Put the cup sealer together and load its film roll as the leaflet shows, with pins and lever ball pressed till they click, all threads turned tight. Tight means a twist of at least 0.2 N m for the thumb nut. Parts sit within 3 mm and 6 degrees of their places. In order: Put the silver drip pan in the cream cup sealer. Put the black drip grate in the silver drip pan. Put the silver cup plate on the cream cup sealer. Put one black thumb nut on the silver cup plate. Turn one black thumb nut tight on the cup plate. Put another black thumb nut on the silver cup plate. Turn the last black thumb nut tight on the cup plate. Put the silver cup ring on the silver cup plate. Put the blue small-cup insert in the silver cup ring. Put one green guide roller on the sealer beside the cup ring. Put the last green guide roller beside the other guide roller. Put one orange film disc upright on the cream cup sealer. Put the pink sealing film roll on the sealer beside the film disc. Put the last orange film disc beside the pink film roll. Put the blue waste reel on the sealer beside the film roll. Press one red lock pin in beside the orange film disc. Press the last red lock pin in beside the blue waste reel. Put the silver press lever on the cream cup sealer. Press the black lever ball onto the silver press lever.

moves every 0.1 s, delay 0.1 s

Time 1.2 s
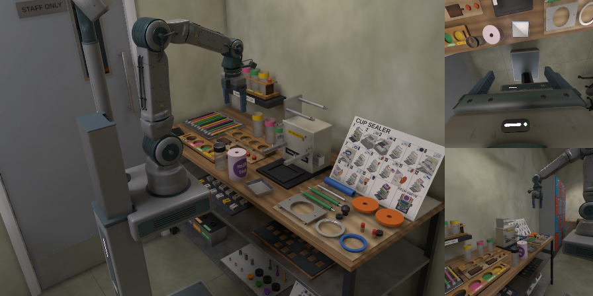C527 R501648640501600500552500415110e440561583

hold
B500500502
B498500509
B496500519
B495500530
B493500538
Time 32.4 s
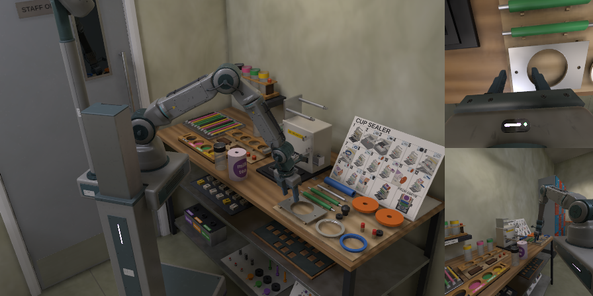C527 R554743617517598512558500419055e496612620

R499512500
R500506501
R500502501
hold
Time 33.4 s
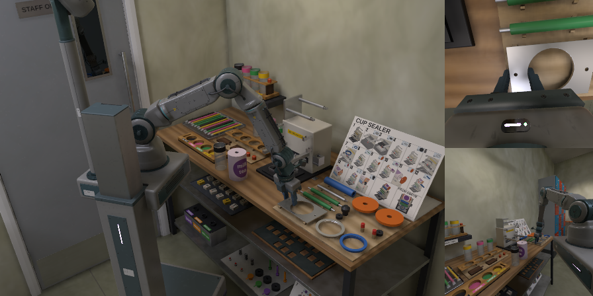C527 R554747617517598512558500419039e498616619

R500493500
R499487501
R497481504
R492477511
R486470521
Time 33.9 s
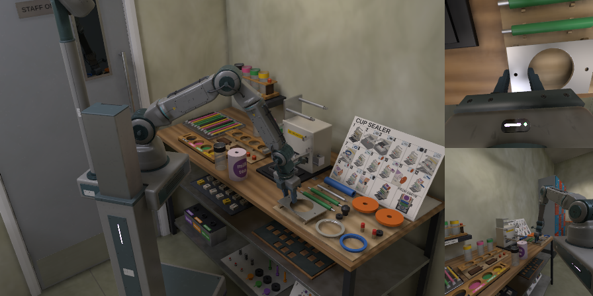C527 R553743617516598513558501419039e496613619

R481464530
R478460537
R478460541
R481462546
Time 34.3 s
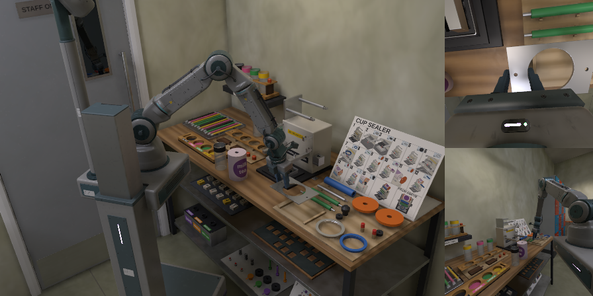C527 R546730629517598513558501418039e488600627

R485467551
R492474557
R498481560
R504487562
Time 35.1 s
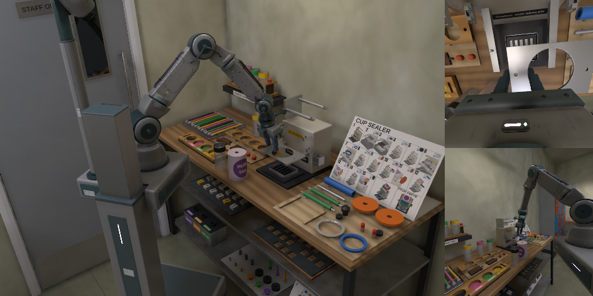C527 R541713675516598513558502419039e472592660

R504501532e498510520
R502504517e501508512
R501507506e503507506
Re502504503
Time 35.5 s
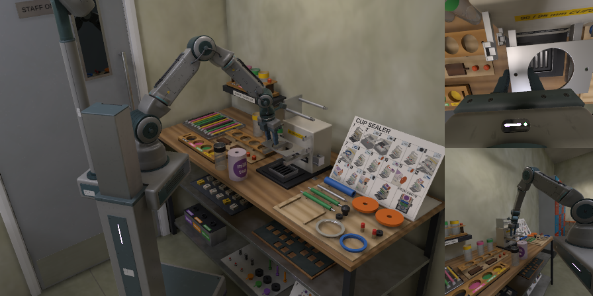C527 R543714690516598513558502419039e472596668

R500501499
hold
R499499500
R500498500498500499500
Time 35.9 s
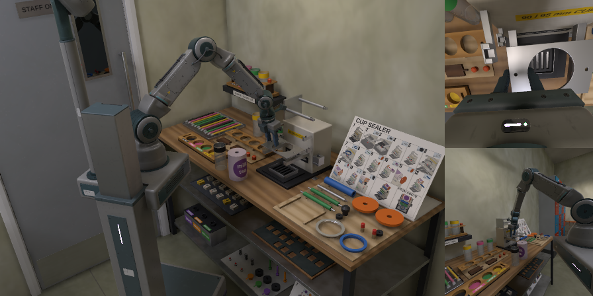C527 R543716690516598513558502419039e472597669

R501500501
R502502502
R502503501
R501503500
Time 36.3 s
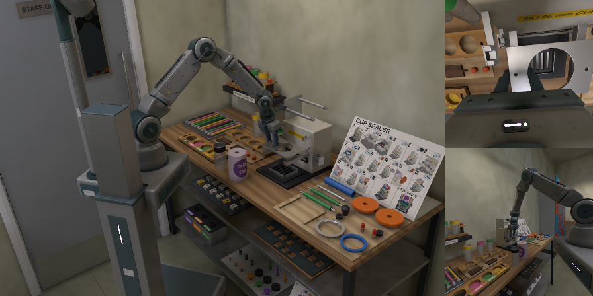C527 R543716691516598512558500419039e472598670

R500504500
R500504500
R501504499
R500504499
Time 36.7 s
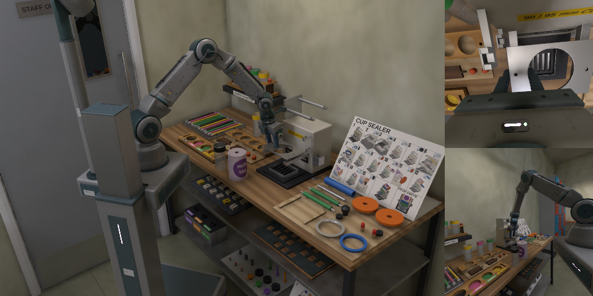C527 R544719691516598512558501419039e473599670

R500504500
R499504500
R500503500
R500503500
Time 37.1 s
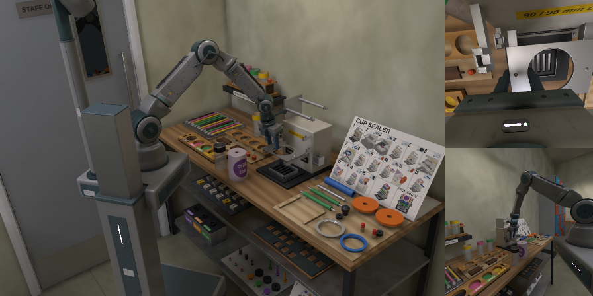C527 R544721691516598512558501419039e475600670

R500501500
hold
hold
R499501500500500500512
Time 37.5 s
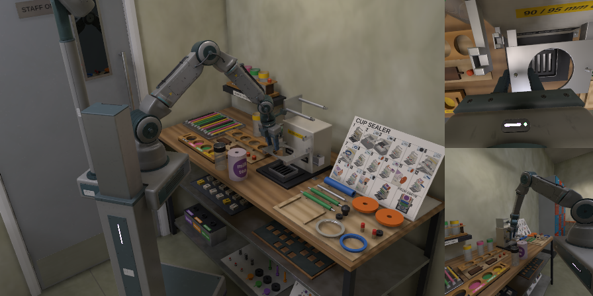C527 R544722691516598512558501419039e475601670

hold
hold
hold
hold
hold
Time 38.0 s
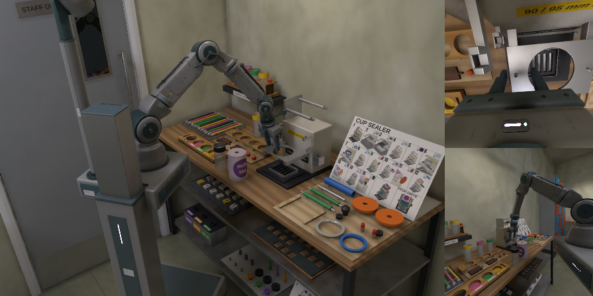C527 R544722691516598512558501419051e475601670

R500494500
R500488499
R497483498
R492481495500500500491
R484477489
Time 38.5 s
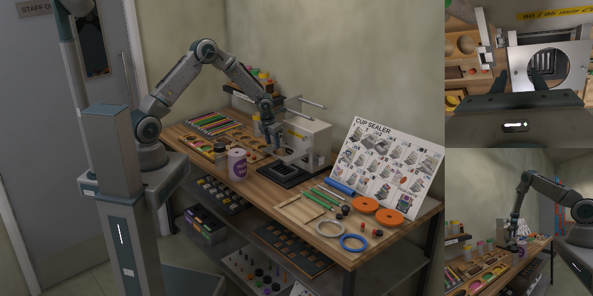C527 R543718690516598512558501419051e473598670

R477472483
R473470481
R473472483
R479479487
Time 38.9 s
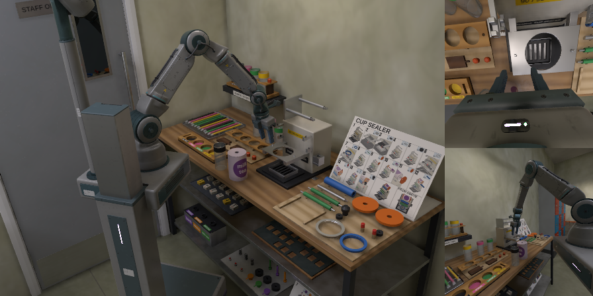C527 R535707684517598512558500419051e465587664

R487487491
R494494495
hold
hold
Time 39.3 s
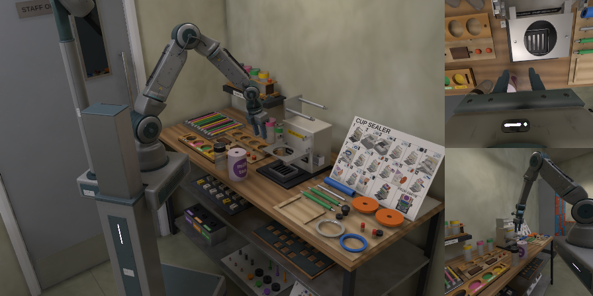C527 R529701680517598512558500419042e458581661

hold
B500500498
B499500493
B498500485
B496500476
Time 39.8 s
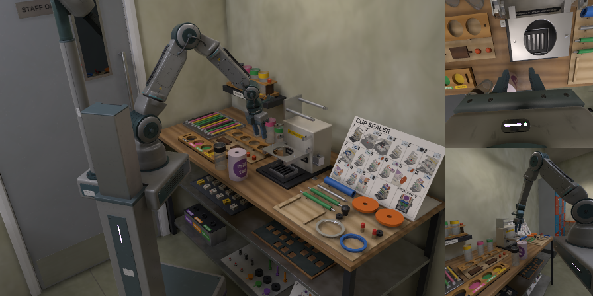C527 R529701679517598512558500418042e458581660

B495500468
B494500462
R500500499 B494500455
B492500449
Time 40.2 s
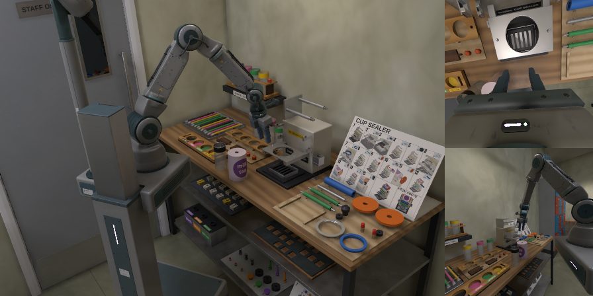C527 R533701667517598511551500414042e462581654

B491500442
R500499499 B490501436
B490501430
B489501426
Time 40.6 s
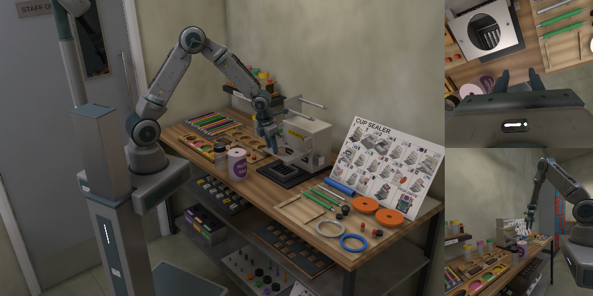C527 R539701642519598508536500407042e466581641

B488501423
R500500499 B488501419
B487501416
B487501414
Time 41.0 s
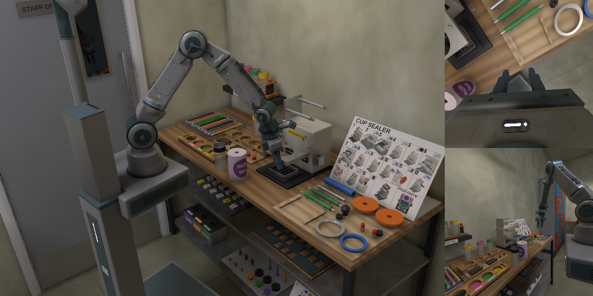C527 R540701608520598503515500401042e469581623

B487501413
B487501412
B487501412
B487501413
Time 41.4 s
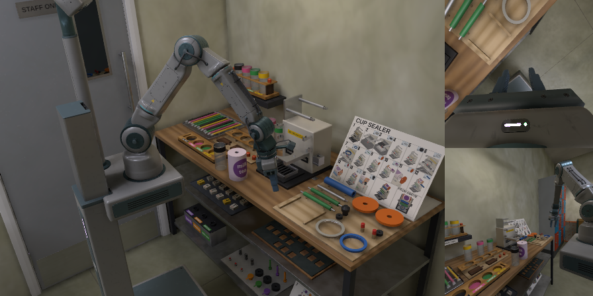C527 R533701570520598498490500401042e467581602

B487501414
B487501416
B488501420
B489501424
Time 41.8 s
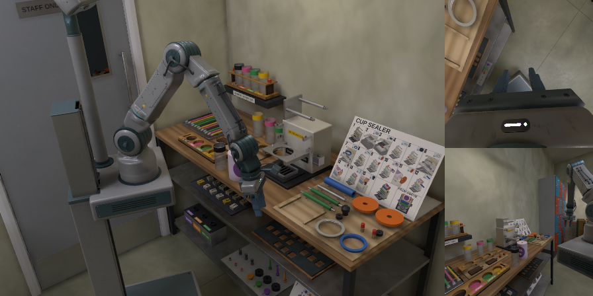C527 R516701535519598493466500406042e460581582

B489501428
B489501433
B490501439
R500500501 B492501445
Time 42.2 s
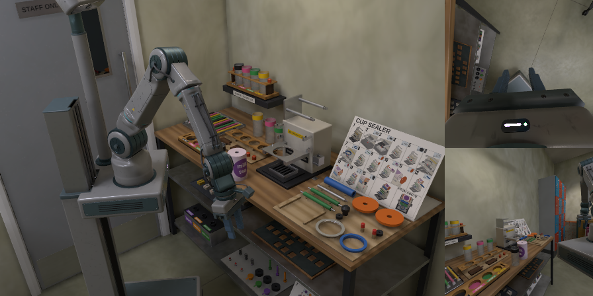C527 R495701509517598489446500416042e451581567

R501500501 B493501451
B494501458
B495501465
R501500501 B496501473
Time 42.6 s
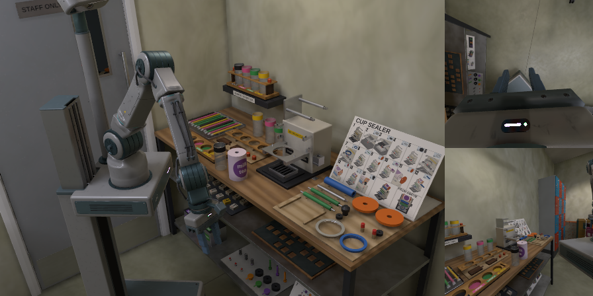C527 R478701494516598487435500424042e443581558

B497501480
B498501488
B501501495
B510501499
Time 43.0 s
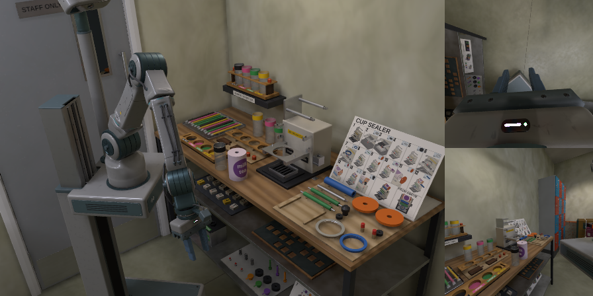C527 R470701489515598486430500429042e439581555

B525501500
B541501499
R503501500 B551500495
B554500494
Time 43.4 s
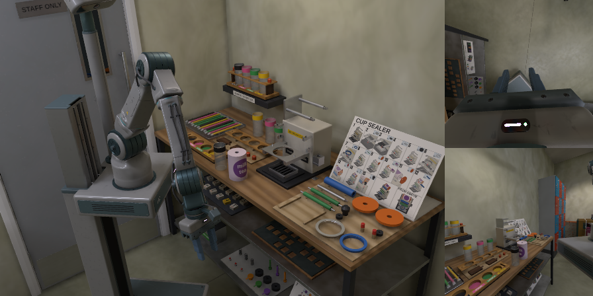C527 R480701488515598486431500428042e448581554

B550500495
B539500497
B523500497
B508500499
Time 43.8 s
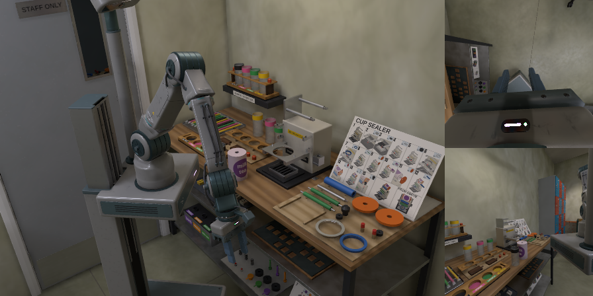C527 R500701485515598486430500428042e468581550

B502500507
B504500521
B510500537
R503501501 B514500548
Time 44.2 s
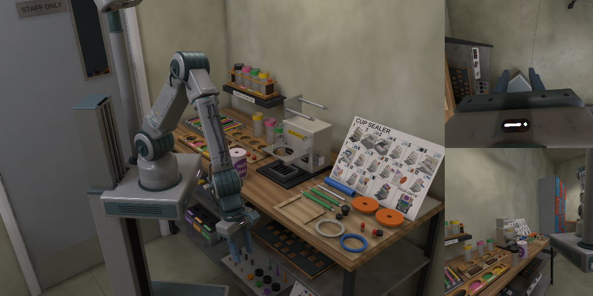C527 R504701485515598486431500427042e471581550

B516501556
B518501562
R500499501 B521501569
B523501573
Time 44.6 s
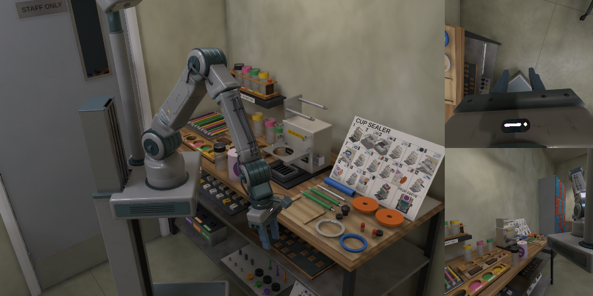C527 R527701501517598489444500417042e484581560

B523501578
B523502581
R500500500 B524502582
B524502580
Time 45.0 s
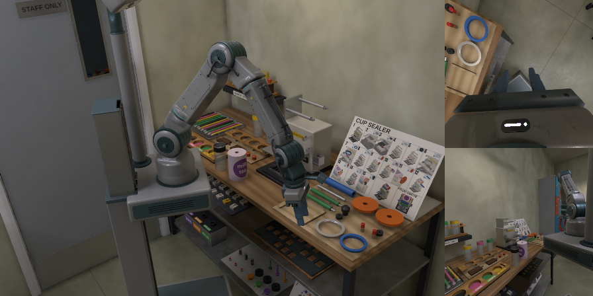C527 R554701528519598493464500407042e499581576

B522502575
B521501570
B519501564
B517501557
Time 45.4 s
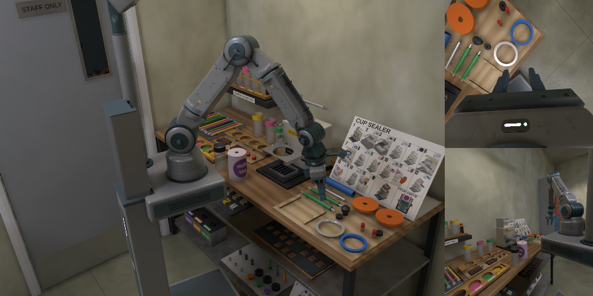C527 R574701560520598497485500401042e510581595

B514501549
B510501538
R499500499 B507501526
R499500498 B504500514
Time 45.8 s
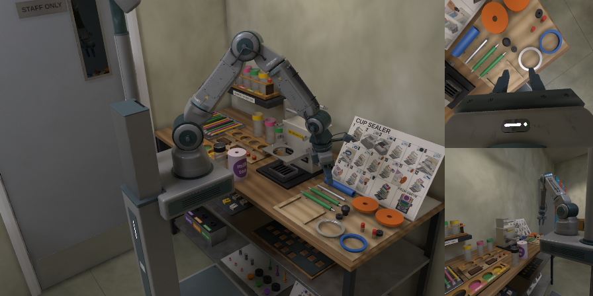C527 R584701583520598500500500400042e515581608

hold
R500500499
hold
hold
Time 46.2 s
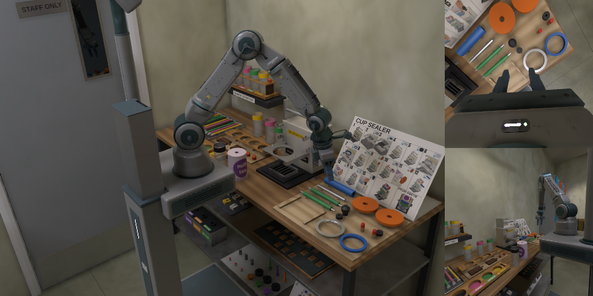C527 R585701587520598501502500400042e516581610

hold
R502506500500497501500 B500500500
R504513500499492502500
R507523500498485503500
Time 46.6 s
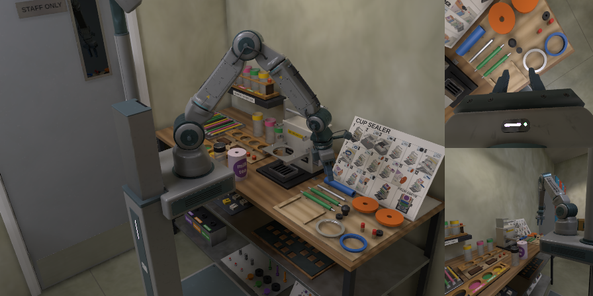C527 R585701587520598501504500400042e516582610

R510530501498479504500
R511537500497473505500
R513541500497469506500
R513543500497468506500
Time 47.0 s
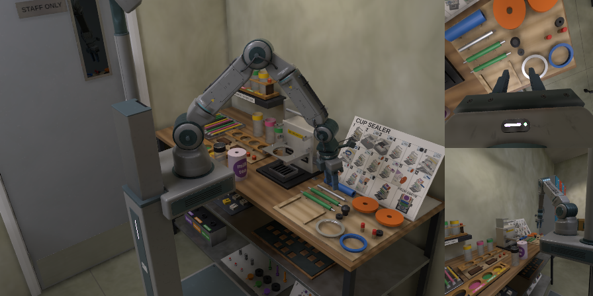C527 R589713587514599502532498405042e526590606

R513542500497468506500
R512538500497471506500
R510533500497475505500
R508525500498482503500
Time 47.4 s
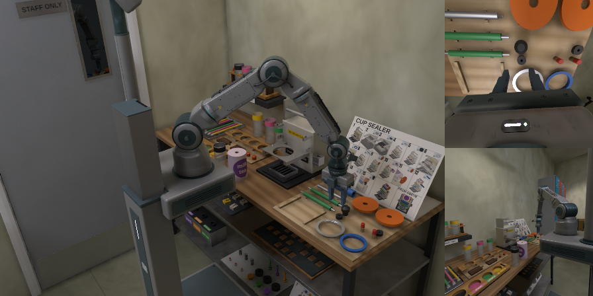C527 R594731587504600502570499429042e538605602

R505517500499489502500
R503509500499495501500
hold
R500500500
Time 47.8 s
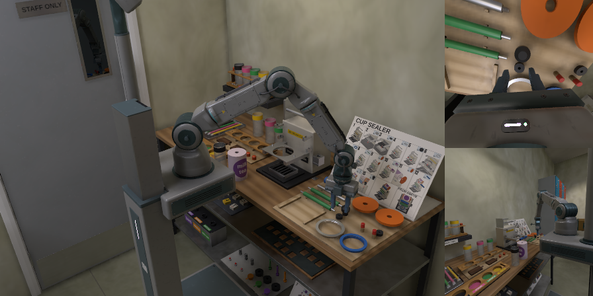C527 R597739587500600500583500443042e542613601

hold
hold
hold
R500507499
R499515498
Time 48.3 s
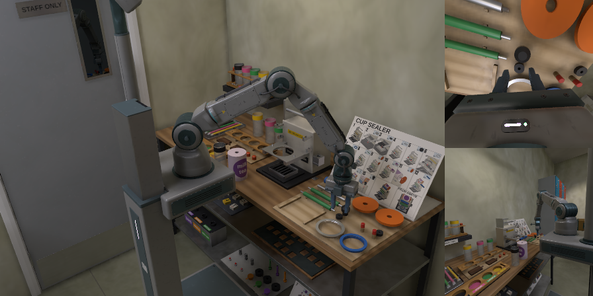C527 R597739587500600500582500443042e542613601

R499520499
R500518499
R500511500
hold
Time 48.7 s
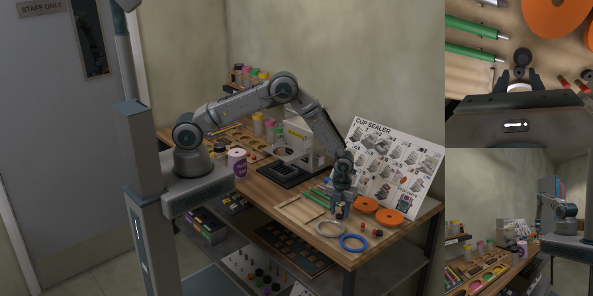C527 R597746586500600500582500443042e544618600

hold
R500499500500500500472
hold
R500500500
